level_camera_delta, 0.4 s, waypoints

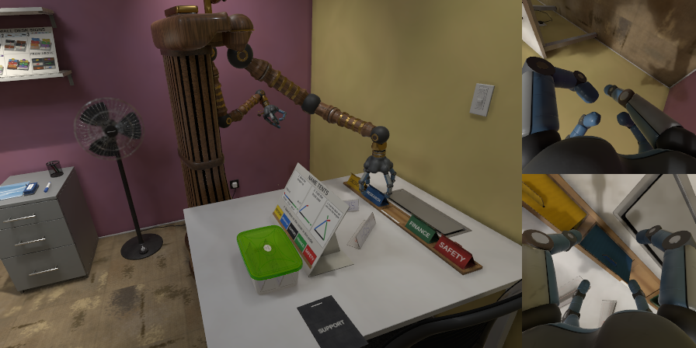R 544 735 1353, 8 100 5, 30 2 -95, 131, tips 0 -76 179, 75 0 179, 0 75 179, -75 0 178. L 104 659 2268, 47 80 -37, -86 51 -1, 15, tips 0 0 179, 35 0 132, 0 -35 132, -34 0 132. Base. Camera 814, -2 42 91, 100 5 0

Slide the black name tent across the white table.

R500440500500500500501t500500500i501500500m500501500r500500500 L500500500500500500501t500500500i500500500m500500500r500500501 B500500500
